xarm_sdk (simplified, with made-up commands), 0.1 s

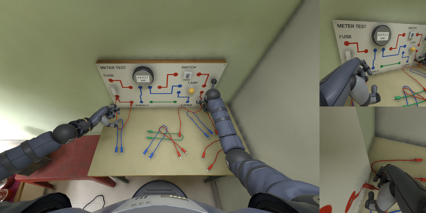R 646 -282 58, 47 42 -77, -4 -87 -50, 17, tips 17 25 106, 17 69 108, 7 44 74, -10 41 64, -22 39 58. L 450 203 192, 19 -67 -72, -97 0 -26, 16, tips 17 -25 106, 17 -69 108, 7 -43 74, -10 -40 66, -21 -39 60. Base. Head 0 52. Camera 126 0 694, 62 0 -78, 0 -100 0
right.set_servo_cartesian([645.7, -282.3, 58.1, -147.4, -23.2, -16.8])
right.set_gripper_position(147)
right.move_thumb(17.0, 24.6, 106.4)
right.move_index(17.2, 68.7, 107.6)
right.move_middle(6.6, 43.7, 73.5)
right.move_ring(-10.4, 40.7, 63.5)
right.move_little(-21.9, 39.4, 58.2)
left.set_servo_cartesian([450.4, 202.8, 191.6, -160.3, -40.3, -103.0])
left.set_gripper_position(144)
left.move_thumb(16.9, -24.9, 106.5)
left.move_index(17.3, -69.1, 108.0)
left.move_middle(6.6, -43.1, 73.7)
left.move_ring(-9.8, -39.9, 66.0)
left.move_little(-21.0, -38.8, 59.9)
base.move(0.0, 0.0, 0.0)
head.move(0.0, 51.6)

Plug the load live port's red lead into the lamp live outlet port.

right.set_servo_cartesian([634.8, -288.2, 69.0, -147.4, -23.2, -16.8])
right.set_gripper_position(148)
right.move_thumb(17.1, 24.3, 107.0)
right.move_index(17.1, 68.6, 107.7)
right.move_middle(6.6, 43.6, 74.3)
right.move_ring(-10.4, 40.7, 65.5)
right.move_little(-21.5, 39.4, 58.5)
left.set_servo_cartesian([450.3, 202.7, 191.7, -160.3, -40.3, -103.0])
left.set_gripper_position(147)
left.move_index(16.9, -69.4, 108.1)
left.move_middle(6.6, -43.6, 73.2)
left.move_ring(-9.9, -39.9, 65.8)
left.move_little(-21.1, -38.9, 59.5)
